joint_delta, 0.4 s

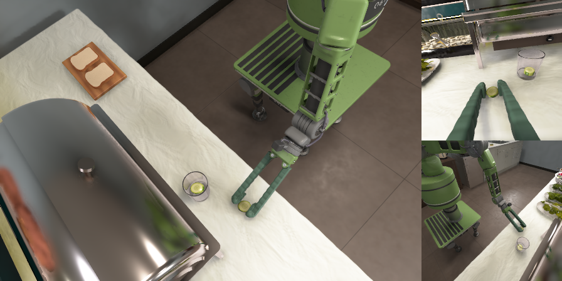R joints 63 81 85 -149 47 -9, 332 -766 26, 3 -86 -50, -100 -4 1, 38. Torso joints 96. Camera 507 -902 927, -41 21 -89, 66 74 -14

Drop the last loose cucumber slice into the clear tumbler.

R459511444697487418522
